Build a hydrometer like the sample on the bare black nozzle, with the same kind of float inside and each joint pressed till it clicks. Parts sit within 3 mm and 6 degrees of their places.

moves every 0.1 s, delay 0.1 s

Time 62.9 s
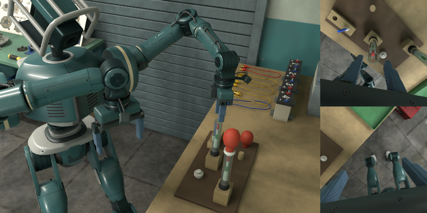C533 R472640421500600499415500448110e400597405 L553659485501600500502500400047e529598556

L475517474500500497500
L477534476500500497500
L481546480500500497500
L485550483500500496500e507496469
L488551487500500496500
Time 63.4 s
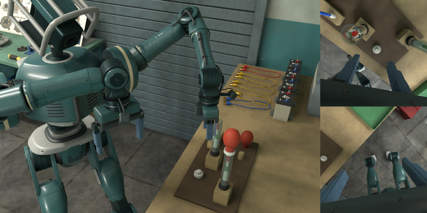C533 R472640421500600499415500448110e400597405 L541676473508600500502500400056e530592542

L490552490500500497500
L493552493499500497500
L496551495499500497500
L498541497499500497500
L499528499500500498500
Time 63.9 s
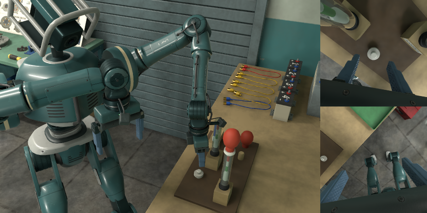C533 R472640421500600499415500448110e400597405 L538701469513599500502500400056e535596525

L500514500
hold
hold
hold
L500507500
L500514500
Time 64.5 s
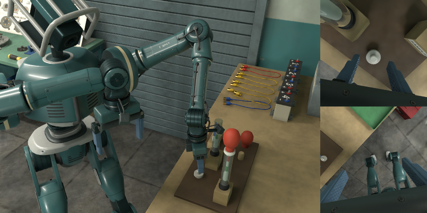C533 R472640421500600499415500448110e400597405 L538705469514599500502500400056e535598522

L500521500
L500524499
L500521500
L501516500
L500508500
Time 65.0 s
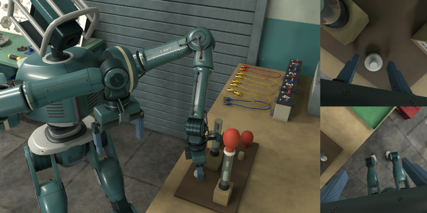C533 R472640421500600499415500448110e400597405 L538715469514599500502500400056e537603516

hold
hold
hold
L500500500500500500460
L500500500500500500460
L500500500500500500460
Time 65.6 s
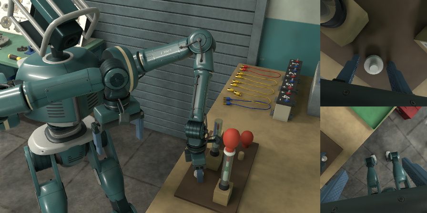C533 R472640421500600499415500448110e400597405 L538717469514599500502500400050e537604515

L500500500500500500460
L500500500500500500464
hold
L500495500
L500485500
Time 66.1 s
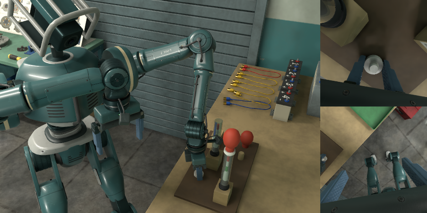C533 R472640421500600499415500448110e400597405 L538717469514599500502500400034e537603516

L500471501
L501458501
L502451501
L503449502e488480528
L504448504e487481529
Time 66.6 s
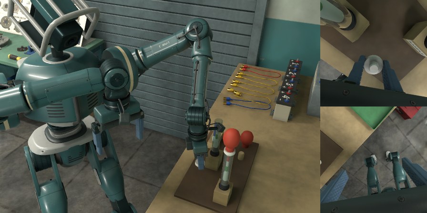C533 R472640421500600500415500448110e400597405 L538698469514599500502499400034e533594529

L506448506e486484530
L508449509
L510450511
L513453515
L518456519
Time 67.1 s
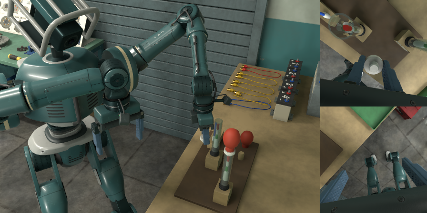C533 R472640421500600500415500448110e400597405 L542671474514599500502499400034e527589545

L521463523
L524473526
L522486524
L516498517
L508505508
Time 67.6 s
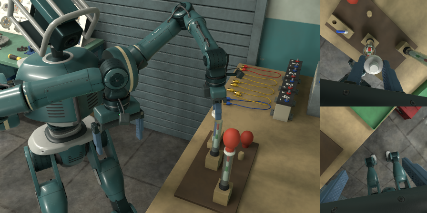C533 R472640421500600500415500448110e400597405 L552657484513599500502499400034e525592556

L504505503
hold
hold
L500500500
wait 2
L500506500
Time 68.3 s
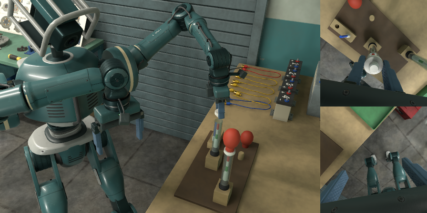C533 R472640421500600499415500448110e400597405 L554658487514599500503500400034e525594557

L500512499
L500514499
L501511500
L500510501
L500511500
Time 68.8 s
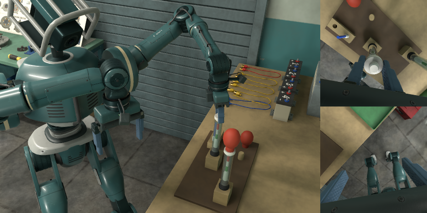C533 R472640421500600499415500448110e400597405 L555663486514599501503500400034e526595557

L500512500
L500511500
L500513501501500501500
hold
L501509501
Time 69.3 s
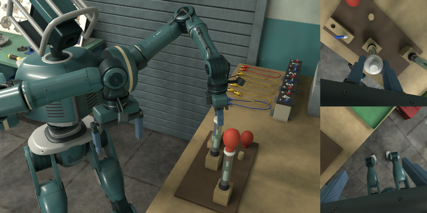C533 R472640421500600499415500448110e400597405 L554666486515599500502500400034e527596556

L500504502500500501500
L501499502500500500500
L500495501
L500495500
L500496500
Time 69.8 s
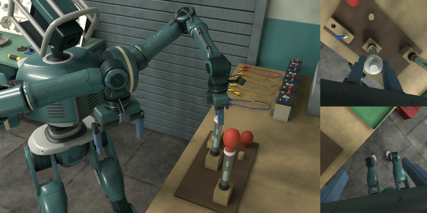C533 R472640421500600499415500448110e400598405 L555665486514599500502500400034e527596557

hold
hold
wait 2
L500503500e499497498
L500507500
hold
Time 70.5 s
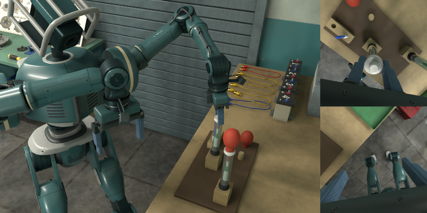C533 R472640421500600499415500448110e400598405 L555666486514599500502500400034e527595557

L500501501500500500518
hold
hold
hold
hold
